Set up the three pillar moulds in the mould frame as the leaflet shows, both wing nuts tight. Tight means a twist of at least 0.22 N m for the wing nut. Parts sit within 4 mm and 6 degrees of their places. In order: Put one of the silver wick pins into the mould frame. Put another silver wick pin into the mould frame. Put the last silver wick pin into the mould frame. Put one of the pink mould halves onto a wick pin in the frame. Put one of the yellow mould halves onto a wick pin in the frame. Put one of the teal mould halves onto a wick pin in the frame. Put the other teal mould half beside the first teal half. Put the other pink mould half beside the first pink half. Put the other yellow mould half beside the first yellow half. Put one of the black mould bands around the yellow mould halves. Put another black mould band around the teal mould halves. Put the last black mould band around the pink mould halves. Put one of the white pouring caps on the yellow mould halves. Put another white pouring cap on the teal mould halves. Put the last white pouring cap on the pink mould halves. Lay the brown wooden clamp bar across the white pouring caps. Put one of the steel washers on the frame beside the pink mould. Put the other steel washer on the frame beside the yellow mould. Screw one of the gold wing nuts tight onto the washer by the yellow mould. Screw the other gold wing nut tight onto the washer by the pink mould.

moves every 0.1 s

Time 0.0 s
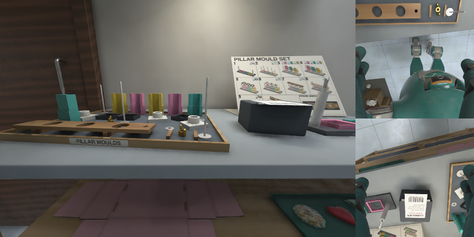C513 R551473276500600499402500520126t500425646i512574647m488574647e618429249 L478453294500600501598501481126t500575645i512426647m488426647e408418290 E510513

hold
R500497500e500502503 L500497499e501502504
R500490499e500503508 L500490499e504503510
R500483499501500500500e500498509 L500483499501500500500e505500512
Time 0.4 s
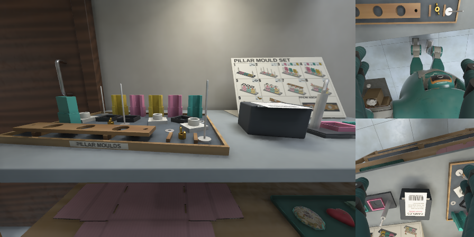C513 R551472276500600500402500520126t500425646i512574647m488574647e618433250 L478452293500600501598501481126t500575645i512426647m488426647e408421292 E510513

R500476499e498493508 L500476499e507494511
R499471499501500500500e496489507 L499471498501500500500e508490508
R499475499e497486503 L499475498e506488504
R500478499e497485500 L500478499e504485500
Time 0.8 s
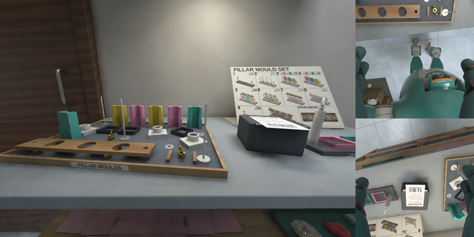C513 R550471274500600501402500520126t500425646i512574647m488574647e616439251 L477451291500600503598501481126t500575645i512426647m488426647e411428294 E510513

R500480499e497485498 L500480499e503485498
R500483500501500500500e497486497 L500483499e502487498
R500482500e497486496 L500483500e502486497
R500480500500500500500e496484494 L500480501e501484494
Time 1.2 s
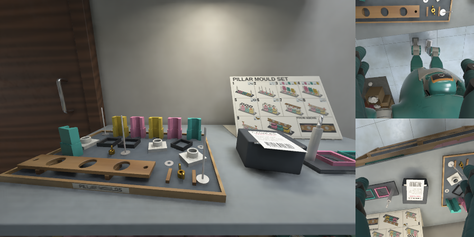C513 R550474272500600502402500520126t500425646i512574647m488574647e615444248 L477453289500600503598501481126t500575645i512426647m488426647e412432291 E510513

R500485501499500500500e495488495 L500485502e501486492
R500494503498500500500e496495496 L501494504499500500500e499489491
R500502503498500500500e497503500 L501502505498500500500
R500504502e499507503 L500504503
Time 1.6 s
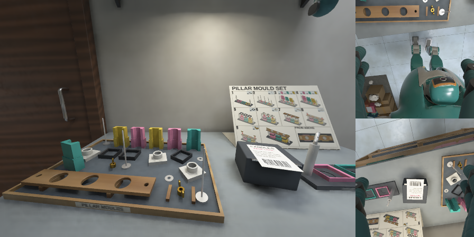C513 R550481273500600499402500520126t500425646i512574647m488574647e613450246 L477461290500600500598501481126t500575645i512426647m488426647e411437287 E510513

hold
R500497500
hold
R502498499500501500500
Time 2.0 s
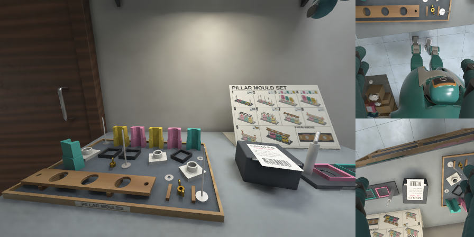C513 R550481273500600499402500520126t500425646i512574647m488574647e613451247 L477460290500600501598500481126t500575645i512426647m488426647e411437288 E510513

R511499498500503500500e509494486
R523500495500506500500e517489472
R536499492500510500500e523486458
R544500491500513500500e526494453
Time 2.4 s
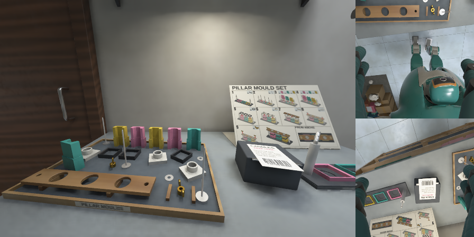C513 R562481270500600499405500532126t500425646i512574647m488574647e619447236 L477460290500600500598500481126t500575645i512426647m488426647e411437288 E510513

R549499490501515500500e524500451
R551500491500515500500e520501451
R549499491500514500500
R544499491500513499500
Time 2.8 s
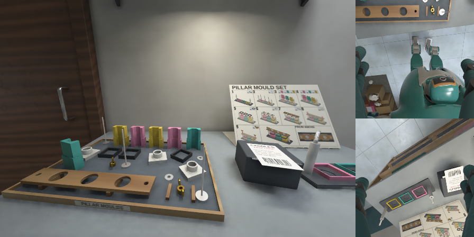C513 R583481265499600499414500552126t500425646i512574647m488574647e628447214 L477460290500600501598500481126t500575645i512426647m488426647e411437288 E510513

R534499493500511499500
R523499496500507500500
R511500498500503500500
R503500500500501499500
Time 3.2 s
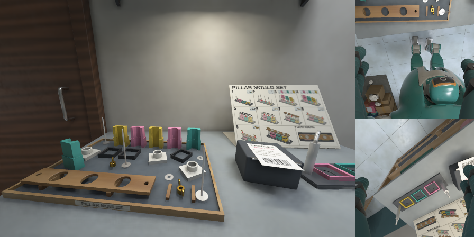C513 R592481263499600499419500559126t500425646i512574647m488574647e629447205 L477460290500600501598500481126t500575645i512426647m488426647e411437288 E510513

hold
hold
hold
B501498499
B502495498
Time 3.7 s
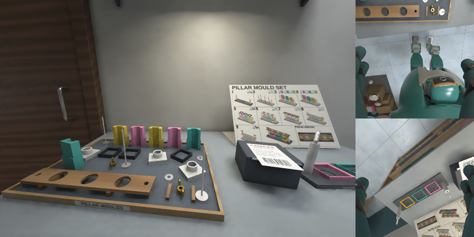C513 R592480264500600499419501559126t500425646i512574647m488574647e629447205 L477460290500600501598500481126t500575645i512426647m488426647e412437288 E510513

R501500500 B503491498
B505488497
B506485495
L501500501 B508482494
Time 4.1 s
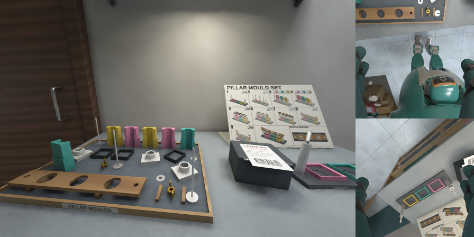C513 R592480263500600499419501559126t500425646i512574647m488574647e629447205 L477460290500600501598500481126t500575645i512426647m488426647e412437288 E510513

B509478494
B510475493
B510473492
B511471491
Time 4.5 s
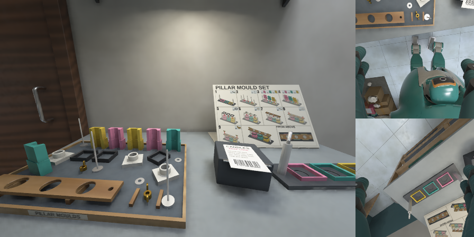C513 R592480263500600499419501559126t500425646i512574647m488574647e629447205 L477460290500600501598500481126t500575645i512426647m488426647e412437288 E510513

B512469491
B513467490
B514466489
B515464489
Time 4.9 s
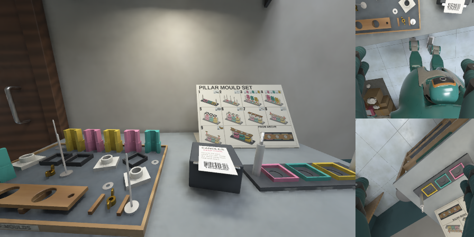C513 R592480263500600499419501559126t500425646i512574647m488574647e629447205 L477460290500600501598500481126t500575645i512426647m488426647e412437288 E510513

B515463489
B515462489
B515461488
B515461488
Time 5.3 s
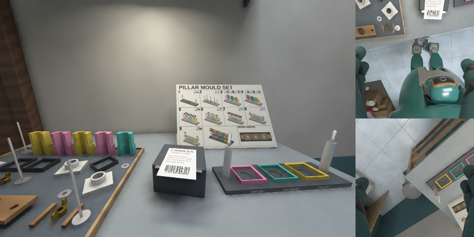C513 R592480263500600499419501559126t500425646i512574647m488574647e629447205 L477460290500600501598500481126t500575645i512426647m488426647e412437288 E510513

B515462488
B515462489
B515463489
B514464489
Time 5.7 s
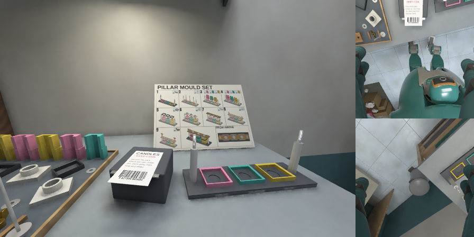C513 R592480263500600499419501559126t500425646i512574647m488574647e629447205 L477460290500600501598500481126t500575645i512426647m488426647e412437288 E510513

B514465489
B513467490
B513469491
B512471491
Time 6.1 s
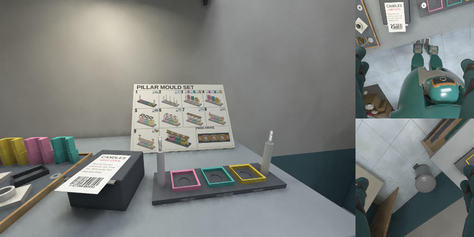C513 R592480263500600499419501559126t500425646i512574647m488574647e629447205 L477460290500600501598500481126t500575645i512426647m488426647e411437288 E510513

B511473492
B509475493
B508478494
B507482494
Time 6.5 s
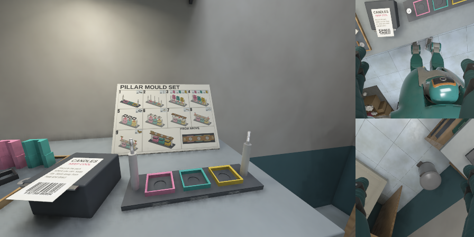C513 R592481263500600499419501559126t500425646i512574647m488574647e629447205 L477460290500600501598501481126t500575645i512426647m488426647e411437288 E510513

B506485495
B505488496
B504491497
B502495499
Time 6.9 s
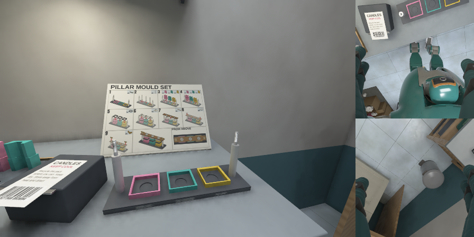C513 R592480263500600499419501559126t500425646i512574647m488574647e629447205 L477460290500600501598501481126t500575645i512426647m488426647e411436288 E510513

B501498500
hold
hold
hold
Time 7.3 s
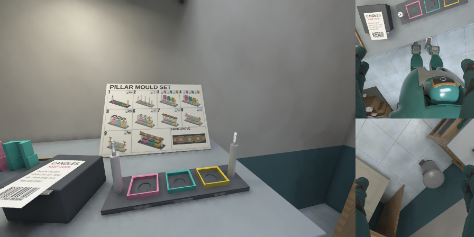C513 R592480263500600499419501559126t500425646i512574647m488574647e629447205 L477460290500600501598500481126t500575645i512426647m488426647e412437288 E510513

hold
E509503
E533510
E564519
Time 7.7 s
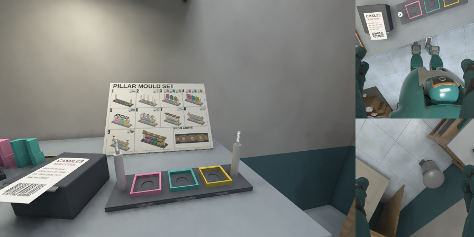C514 R593480259500600499422501563126t500425646i512574647m488574647e628447199 L480459291500600501597500476126t500575645i512426647m488426647e414436292 E512514

E590527
E599529
E585526
E555516
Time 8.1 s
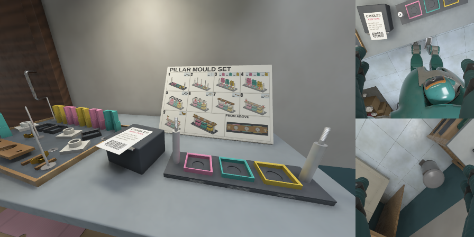C520 R599477221500600499452501588126t500425646i512574647m488574647e609444152 L507456293500600501581500441126t500575645i512426647m488426647e446433318 E535520

hold
hold
hold
hold
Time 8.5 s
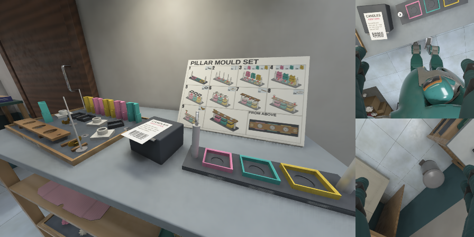C522 R598477211500600499460501592126t500425646i512574647m488574647e601443142 L513456292500600501575500434126t500575645i512426647m488426647e455433323 E540522

hold
hold
L494501503t500496500i500504500m500504500e490497500
L486503507500499500500t500488500i500512500m500512500e477493499
L473509514t500488500i500512500m500512500e458492498
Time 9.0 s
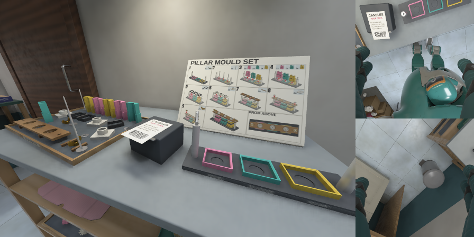C522 R598477211500600499460501592126t500425646i512574647m488574647e601443142 L509457294500600501576501435117t500568646i512434647m488434647e450431323 E540522

L461516520500498500500t500490500i500511500m500511500e443496497
L452521524500498500500t500493500i500511500m500511500e438507497
L449522525500498500500t500494500i500511500m500511500e438517496
L448523526500497500500t500494500i500511500m500511500e437519490
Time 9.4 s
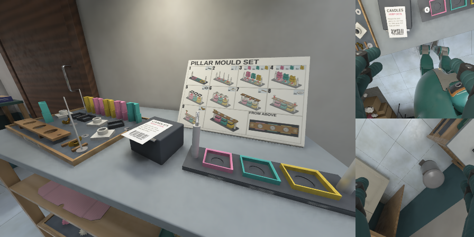C522 R598477211500600499460501592126t500425646i512574647m488574647e601443142 L488467305500600501578500437094t500558646i512447647m488447647e423434322 E540522

L449523526500497500500t500494500i500511500m500511500e440517483
L448523526500498501500t500493500i500511500m500511500e442514476
L448523527501498501500t500492500i500511500m500511500e445513470
L448523527501497500500t500491500i500512500m500512500e450510465
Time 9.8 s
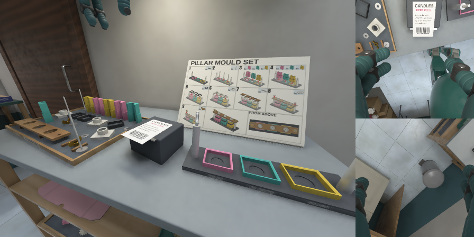C522 R598477211500600499460501592126t500425646i512574647m488574647e601443142 L465477317500600501580500440073t500550646i512460647m488460647e397440312 E540522

L448524526500497501500t500491500i500512500m500512500e457508463
L448523526501498501500t500491500i500512500m500512500
L448524526501498501500t500492500i500512500m500512500
L449523526501497500500t500489500i500513500m500513500
